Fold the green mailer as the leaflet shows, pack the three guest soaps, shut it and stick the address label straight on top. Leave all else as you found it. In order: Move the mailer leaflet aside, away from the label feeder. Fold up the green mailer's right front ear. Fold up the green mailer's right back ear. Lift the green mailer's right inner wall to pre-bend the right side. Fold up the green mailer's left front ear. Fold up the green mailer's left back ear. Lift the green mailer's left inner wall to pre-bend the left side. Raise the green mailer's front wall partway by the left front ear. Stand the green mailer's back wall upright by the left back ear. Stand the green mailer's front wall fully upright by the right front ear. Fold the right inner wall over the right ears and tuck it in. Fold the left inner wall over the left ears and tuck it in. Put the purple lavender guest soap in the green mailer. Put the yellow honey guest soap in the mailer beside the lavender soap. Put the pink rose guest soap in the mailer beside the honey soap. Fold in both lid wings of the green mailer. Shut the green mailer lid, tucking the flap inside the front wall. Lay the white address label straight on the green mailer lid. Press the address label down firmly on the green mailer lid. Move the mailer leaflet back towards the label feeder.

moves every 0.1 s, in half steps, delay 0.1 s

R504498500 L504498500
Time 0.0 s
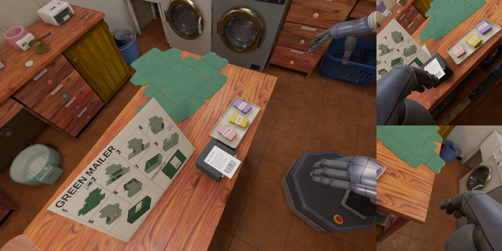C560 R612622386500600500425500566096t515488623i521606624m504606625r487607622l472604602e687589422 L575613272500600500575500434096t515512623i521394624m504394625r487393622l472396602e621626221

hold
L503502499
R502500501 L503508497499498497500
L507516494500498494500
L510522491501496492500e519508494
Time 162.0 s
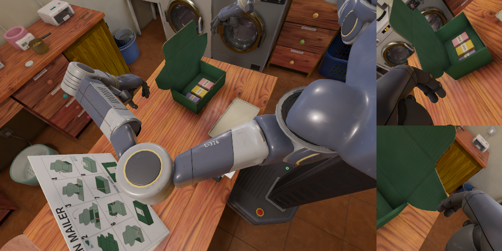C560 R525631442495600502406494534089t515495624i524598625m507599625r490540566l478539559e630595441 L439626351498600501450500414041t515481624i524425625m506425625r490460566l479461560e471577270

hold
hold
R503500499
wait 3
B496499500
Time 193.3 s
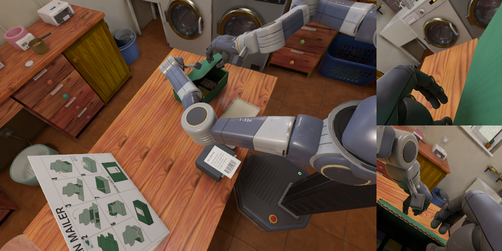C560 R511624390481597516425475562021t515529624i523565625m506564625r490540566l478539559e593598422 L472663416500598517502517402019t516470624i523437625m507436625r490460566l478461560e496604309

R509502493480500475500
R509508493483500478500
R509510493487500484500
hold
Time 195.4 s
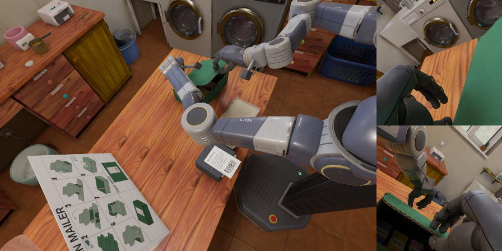C560 R516633385466590528431456558009t515541624i524562626m506566625r490540566l478539559e594604421 L472662416500598517502517402019t516470624i523437625m507436625r490460566l478461560e496604309

R506536496519500522500t501509497i499494498m500495498r500500497
R501536496518500520500l500500498
R498534499516500519500t501509497i500495498m500497499r500501498l500500498e493514491
R497530503513500516500t501511496i500495499r500501498
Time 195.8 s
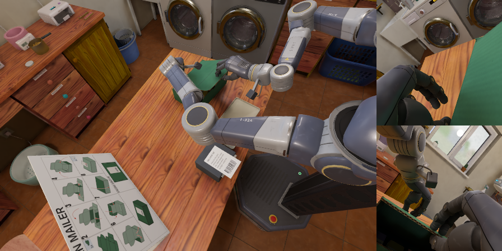C560 R517640385451578540440437550003t515542623i523559624m506561623r490540563l479539557e594609419 L472662416500598517502517402018t514469624i523437625m507436625r490460566l478461560e496604310

R498522506509502510500t501512496l500501498
R498512506505502504500t501513495m500498500 Lt502503501
R496506505t501514495i499495499r500500499 Lt503504501
Rt501515494m500497499
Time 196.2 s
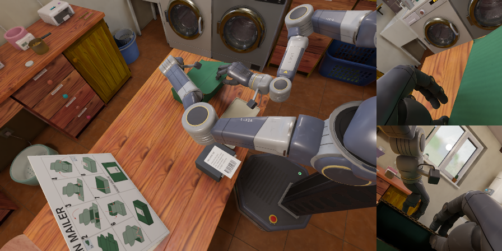C560 R517643385446571544445430546001t515543623i524558624m506560623r490541561l478540555e593610418 L471662416500598517502517402016t513468624i523437625m507436625r490460566l478461560e496604310

Lt504505501
Rt501517493i499493498m500496498r500501499l500500499
Lt505505502
Rt501508497i499497499m500498499 Lt505506502
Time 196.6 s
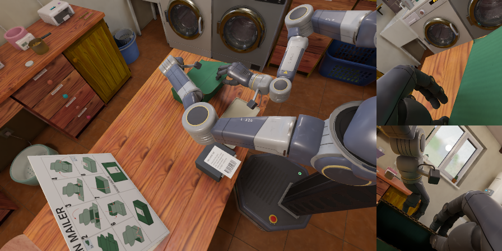C560 R517643385446571544445430546001t515543623i523558624m506560623r490542560l478540554e593610418 L471662416500598517502517402017t513468624i523437625m507436625r490460566l478461560e496604310

Rt500499500i500501500m500501500r500499501l500500501 Lt506506502
Rt500498500i500502500m500502500
Rt500498500i500503501m500504501 Lt506506501
Rt500497500i500504500m500505501
Rt500490500i500505500m500504501r500500501l500500501 Lt505505500
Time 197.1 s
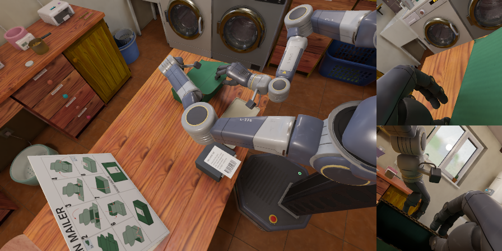C560 R516643385446572544445430546007t515540624i523561625m506562624r490541561l478540555e593610418 L471662417500598517502517402019t516471625i523437625m507436625r490460566l478461560e496604310

Rt500490500i501506500m500502501r500500502l500500502
Rt500492501m500499501r500499503 Lt503502500
R510500491499500497500i500502501m500499501r500499503l500500502 Lt501502500
R521502478497500497500i500498501r500500502 Lt501501500
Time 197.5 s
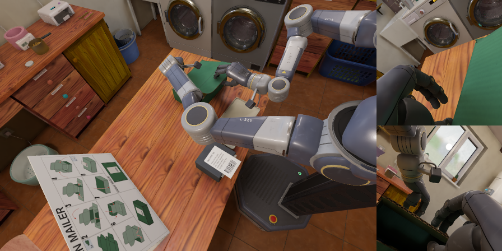C560 R516643385447572545445431546021t515530624i524567625m506565625r490540563l478540557e593610418 L471662416500598517502517402021t518472625i523437625m507436625r490460566l478461560e496604310

R528512472495500496500t500499500i500497500r500500502l501499502 Lt500501500
R524524475496500494500l501499502 Lt499500500
R520534482498500495500e497514490
R516540487497500497500e499514491 Lt499500500
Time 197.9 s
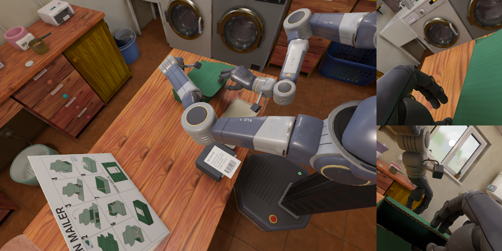C560 R521647380449575542442434548022t515529624i524565625m507566626r490540566l479539559e593614416 L472662416500599517502517402020t517472624i523437625m507436625r490460566l478461560e496604310

R510542491e503518493
R508544495499500497500e505518491 Lt499500500
R507544494m500498499e505518491
R506542496e504518491 Lt499500500
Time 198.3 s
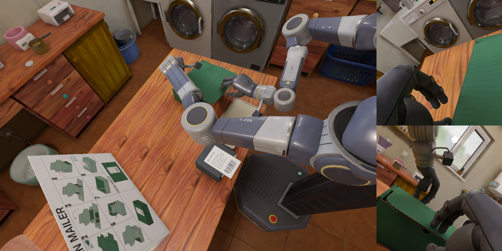C560 R523657379451576541441436549022t515529624i524565625m507566626r490540566l479539559e593618414 L472662416500599517502517402020t516471624i523437625m507436625r490460566l478461560e496604310

R503540499501500503500m499497499e501516492
R497538503502500505500 Lt500500501
R493532508506500507500 Lt500500501
R489532511507500509500
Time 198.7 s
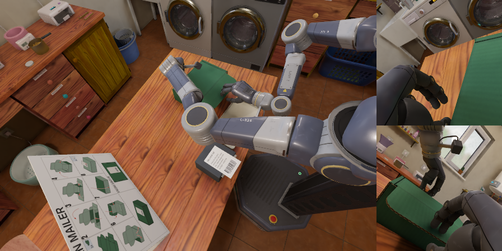C560 R523665379449574543443433548021t515529624i524565625m506564625r490540566l479539559e593622412 L472662416500599517502517402019t515470625i523437625m507436625r490460566l478461560e496604309

R486528514509500510500m500499500
R483524517510500512500 Lt501500500
R480516518510500512500e506518490
R480510518510500512500i500502501m501501501e512520492
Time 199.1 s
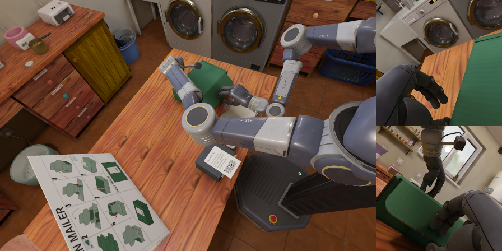C560 R519670381442566548449425542019t515529624i524562624m506563624r490540566l479539559e593625409 L472662416500598517502517402018t514469625i523437625m507436625r490460566l478461560e496604310

R482502519i500504502m501502501e508510497 Lt502501500
R485496518503502503500i500506502 Lt503502500
R485490516i501507502m500504501
R489486513i501509502m500503501 Lt504505500
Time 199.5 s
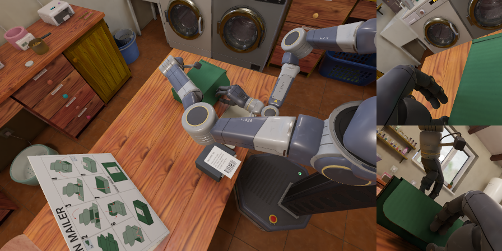C560 R516670384439562550453421539017t515529624i523560624m506563624r490540566l479539559e594626409 L471662416500598517502517402015t513467624i523437625m507436625r490460566l478461560e496604310

R491482512m500504501 Lt505506501
R492482510i501510502m500503501
R493484508i501509502m500502501 Lt505507501
Rt501504500i501507502m500499501 Lt506507501
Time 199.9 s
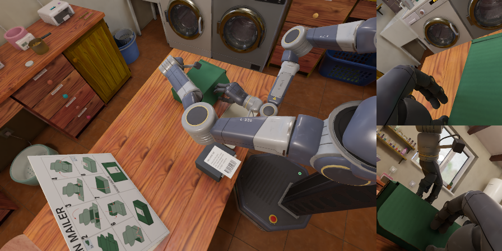C560 R515667385439562550452421539026t514525625i523566625m506566625r490540566l479539559e594625410 L471662416500598517502517402016t513467623i523437625m507436625r490460566l478461560e496604310

Rt501505500m500499500 Lt506507502
Rt501504499i501504501m500498499 Lt507508502
Ri501503501
R498498506t500506499i500496500m500495500 Lt507508502
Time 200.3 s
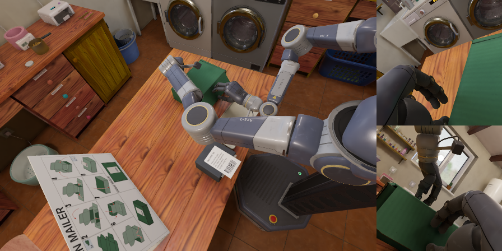C560 R515667385439562550453421539021t515530624i524567626m506565625r490540566l479539559e594624410 L471662417500598518502518402017t513468624i523437625m507436625r490460566l478461560e496604310

R495502507503498503500t500504500i500493499 Lt507508502
R493508508504496506500i500493499m500495500
R492510510505498504500t500499500i500497499m500499499 Lt508508501
R489512511504500501500t501511496i499491497m500494497r500501499l500500499
